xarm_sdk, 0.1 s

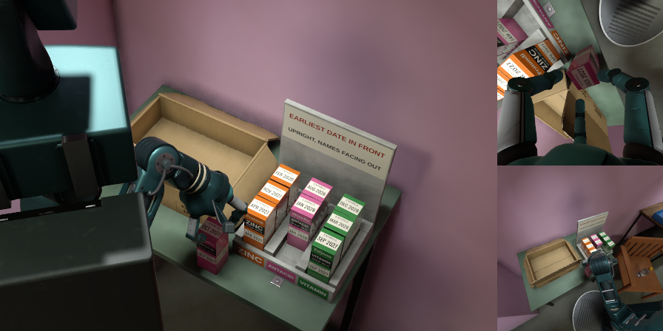R 242 -230 932, 13 -12 -98, 24 97 -9, 62, tips 0 -39 152, 34 20 152, -34 20 152. Camera -524 -100 2002, 63 -17 -76, -22 -98 3
arm.set_servo_cartesian([242.1, -230.3, 931.5, -174.9, 8.6, 167.0])
arm.set_gripper_position(355)
arm.move_thumb(0.0, -39.4, 152.3)
arm.move_index(33.8, 19.5, 152.2)
arm.move_middle(-33.8, 19.5, 152.4)

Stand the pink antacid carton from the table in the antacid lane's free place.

arm.set_servo_cartesian([242.6, -231.1, 928.6, -174.8, 8.6, 166.8])
arm.set_gripper_position(356)
arm.move_thumb(0.0, -39.1, 152.2)
arm.move_index(33.8, 19.9, 152.2)
arm.move_middle(-33.4, 19.2, 152.3)
